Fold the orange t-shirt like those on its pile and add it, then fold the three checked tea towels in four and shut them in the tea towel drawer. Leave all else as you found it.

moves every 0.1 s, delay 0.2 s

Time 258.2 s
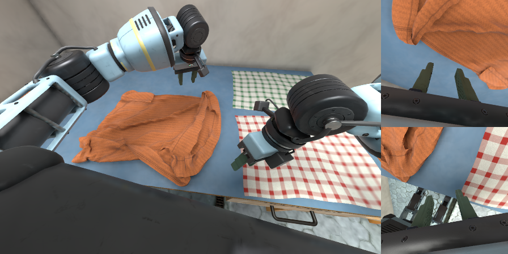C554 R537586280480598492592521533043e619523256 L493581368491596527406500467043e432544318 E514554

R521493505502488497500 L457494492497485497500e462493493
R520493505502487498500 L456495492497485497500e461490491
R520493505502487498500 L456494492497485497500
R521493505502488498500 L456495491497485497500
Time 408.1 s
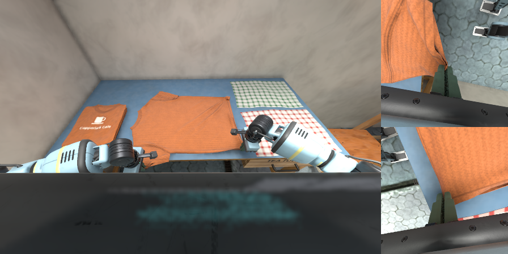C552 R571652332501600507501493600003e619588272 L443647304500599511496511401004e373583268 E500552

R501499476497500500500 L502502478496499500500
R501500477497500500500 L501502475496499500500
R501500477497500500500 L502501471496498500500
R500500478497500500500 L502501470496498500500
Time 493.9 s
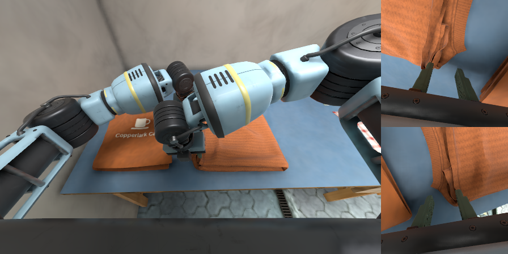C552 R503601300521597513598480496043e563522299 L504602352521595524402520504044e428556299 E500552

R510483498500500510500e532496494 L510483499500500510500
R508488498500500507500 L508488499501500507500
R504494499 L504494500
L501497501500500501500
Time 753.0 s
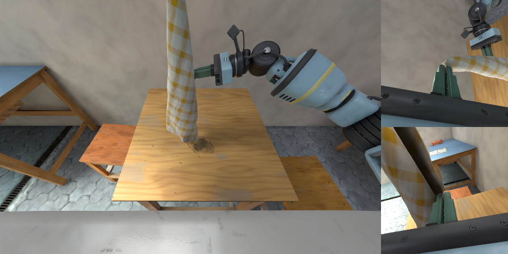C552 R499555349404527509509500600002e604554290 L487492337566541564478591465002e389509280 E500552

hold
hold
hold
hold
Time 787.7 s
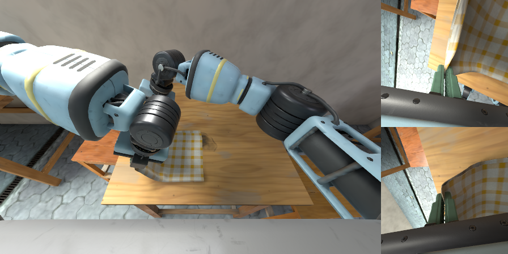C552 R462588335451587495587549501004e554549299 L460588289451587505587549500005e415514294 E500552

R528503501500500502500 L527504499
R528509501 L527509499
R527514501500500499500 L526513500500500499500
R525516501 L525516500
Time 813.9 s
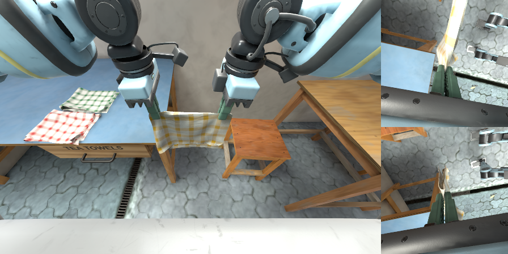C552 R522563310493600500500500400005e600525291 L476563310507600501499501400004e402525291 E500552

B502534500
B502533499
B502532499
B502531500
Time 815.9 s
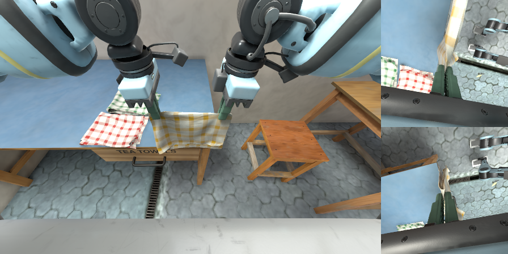C552 R522563310493600500500500400005e599525291 L476563310507600500499501400004e401525290 E500552

B501514500
B501513500
B500511500
B500510500
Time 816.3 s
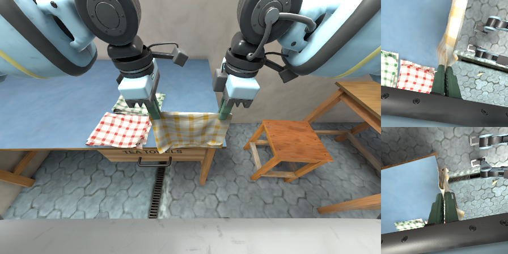C552 R522563310493600500500500400005e599525291 L476563310507600500499501400004e401525291 E500552

B501508500
B501507500
B500506500
B500505500
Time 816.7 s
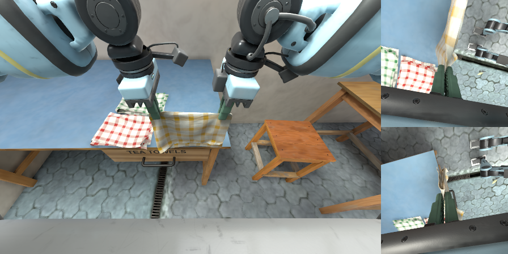C551 R522563310493600500500500400005e599525291 L476563310507600501499501400004e400525291 E500552

B500504500
hold
hold
hold
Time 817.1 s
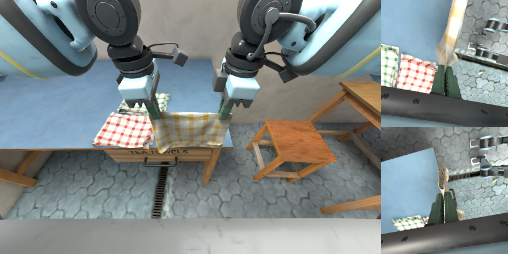C552 R522563310493600500500500400005e599525291 L476563310507600501499501400004e400525291 E500552

hold
hold
hold
hold
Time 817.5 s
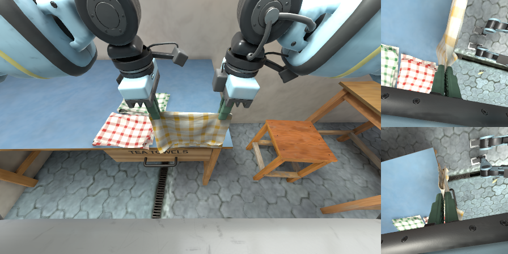C552 R522563310493600500500500400005e598525291 L476563310507600501499501400004e400525291 E500552

hold
hold
R500500514501500500500 L500500514501500500500
R501500530 L501500530
R502501544502500500500 L502501543502500500500
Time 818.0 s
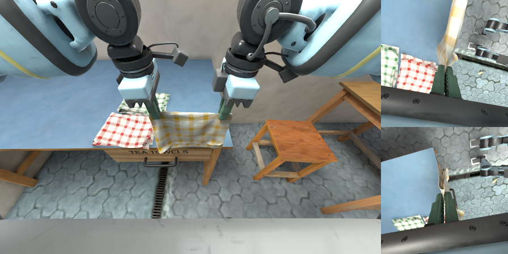C552 R522563310493600500500500400005e598525291 L476563310507600501499501400004e400525291 E500552

R503501552503500500500 L502501550503500500500
R502501551503500500500 L502500550503500500500e520499508
R502501547503500500500 L502500547503500500500e522497508
R502501543504500500500 L502500543504500500500e519499506
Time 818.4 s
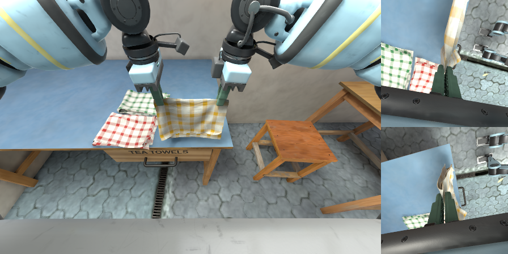C552 R523563327493600503500503400005e594526293 L477563327507600503500503400004e405526293 E500552

R502501540504500500500 L501501539504499500500e519500506
R501500536504500500500 L501501535503499501500e520499505
R501500533504500500500 L501500532503500500500e518499504
R502501528503500500500 L502500528504500500500e516499503
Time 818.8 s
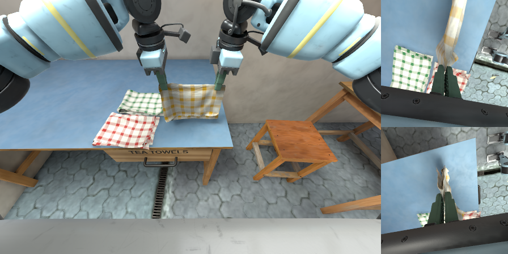C552 R524563346493600506500506400005e586526296 L478563346507599507500507400004e414525296 E500552

R502501525503500499500 L502500524504500500500
R501502522504500499500 L501501521503500500500
R500500519504500500500 L500501519503500500500
R501501516503499500500 L501501516503499500500
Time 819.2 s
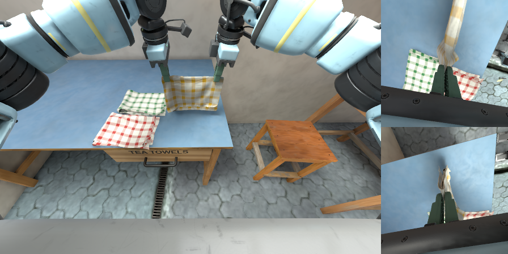C552 R525564358493599510500510401005e579526298 L478564358507599511500511401004e422525298 E500552

R501502513503499500500 L501501513503499501500
R501502511503500500500 L501501510503500501500
R501501509503500500500 L501502508503500500500
R500501506503500500500 L500502506504500500500
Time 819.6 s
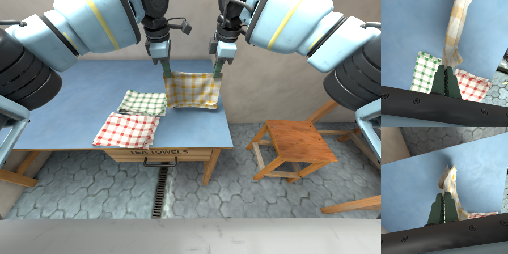C552 R525564365493599515501515401005e575526298 L479564365507599515501515401004e427525299 E500552

R500502504504500500500 L500502504504500500500
R500504501504500500500 L500503501503500500500
R501506497503500500500 L501506497503500500500
R500512489503500500500 L500513490503500500500
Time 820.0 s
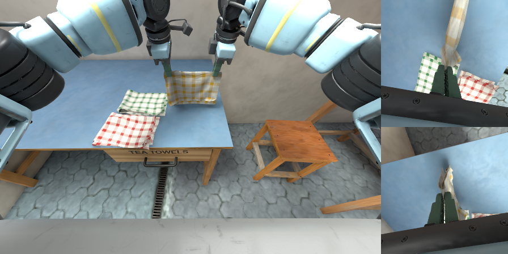C552 R525565368493598519501520402005e575526298 L479565368506598520501520402004e427526299 E500552

R500517482503500500500 L500518482503500499500
R501519478503500500500 L500519478503500499500e476507497
R501517477503500501500 L500517477503500500500e479504496
R501514477503500501500 L501514477503500500500
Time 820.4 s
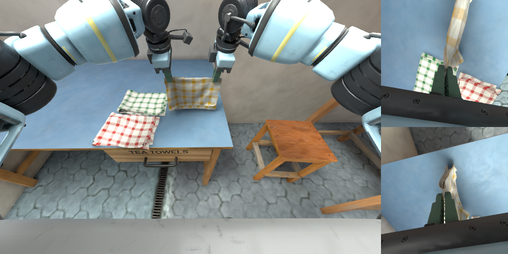C552 R525570364493597524502524403005e582529297 L479570364507597524501524403004e420529298 E500552

R500511476503500500500 L501511477504500500500
R500511476503500500500 L500510476504500500500
R500509476504500500500 L500510476503500500500
R501510477504500500500 L500511476503500500500
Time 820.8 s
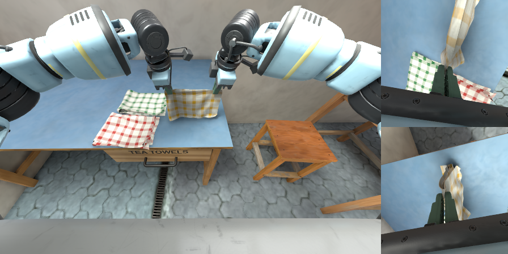C552 R525576354493595529501529404005e592532295 L479576354507595530501530404004e411531296 E500552

R501511477503500500500 L500511477503500500500
R500512478503500500500e511503495 L501512478504500500500
R500513478503500500500e510501495 L501513478504500500500
R501513478504500500500 L500514478503500500500
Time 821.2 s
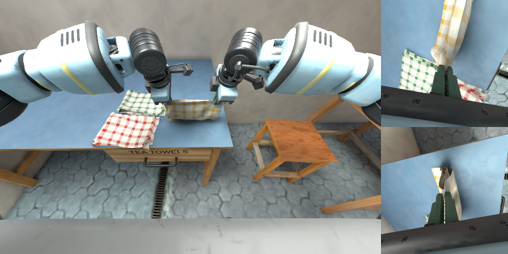C552 R526581344492593535501535406005e598534292 L479581344507594535501535406004e405533294 E500552

R501514479504500500500 L500514479503500500500
R501516480503500500500 L500515480503500500500e495505498
R500516480503500500500e506523497 L500515481504500500500e495504498
R500517480503500500500e504543496 L500516481504500500500
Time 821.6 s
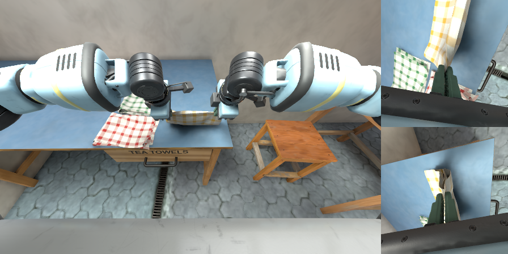C552 R526587335492591540501540409005e603536290 L479587334507591540502540408004e402536293 E500552

R501517481504500500500e503552493 L501516480504501500500
R501517482504500500500e501550491 L501517481504501500500
R500517482504500500500e500544489 L500518481504500501500
R500518482504500500500e499539488 L500518481504500501500
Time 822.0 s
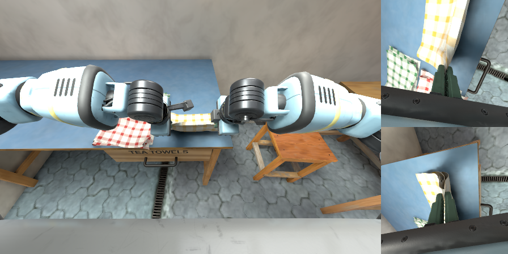C552 R526594326492589545501545411005e605551288 L479593326507589545501545411004e400538292 E500552

R501519482504500500500e499535487 L501518482504500500500
R501519482504500500500e500532486 L501519483504500500500
R501518483504501500500e500528486 L500518484503500500500
R500515487503501500500e499521489 L500515487502500500500
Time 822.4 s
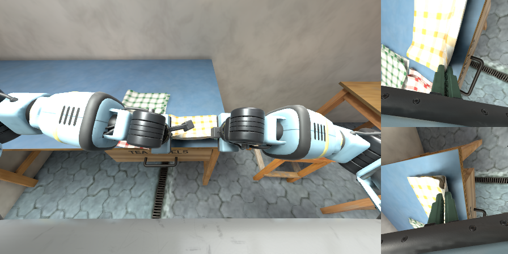C552 R526601319492586550501550414005e605569283 L480601318506586551501551414004e400543292 E500552

R500511491502500499500e499514492 L500511491502500500500
R500506496 L500506496
hold
hold
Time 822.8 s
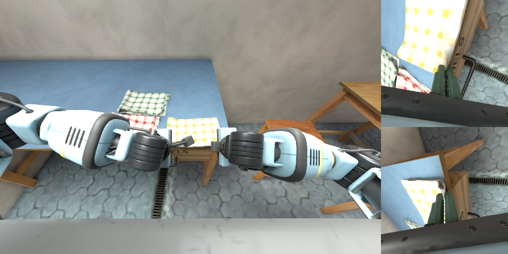C552 R526607313493584554501554416005e605578278 L480607312506584554501555416004e401548293 E500552

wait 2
R500501498 L500501498
R500501495500500501500 L500501495
R500501492501500501500e500508495 L500501492500500500500
R500501491e499510494 L500501491
